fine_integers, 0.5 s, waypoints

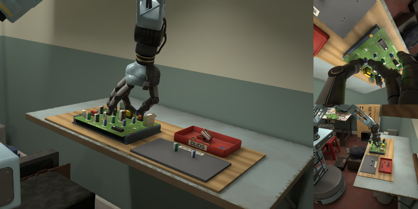R 734 239 911, 13 25 -96, -78 62 5, 7, tips 0 -16 176, 30 95 176, 0 14 178, -30 95 176. Base. Camera -1 -534 1213, 71 66 -26, 69 -72 8
73437,23854,91121,-12539,26184,2478,732,0,-1642,17599,3034,9500,17585,0,1420,17809,-3034,9529,17633,0,0,0

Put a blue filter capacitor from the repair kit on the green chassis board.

73375,23886,87539,-12591,26189,2581,0,0,-862,17270,3034,9547,17575,0,140,17238,-3034,9519,17641,53,0,1
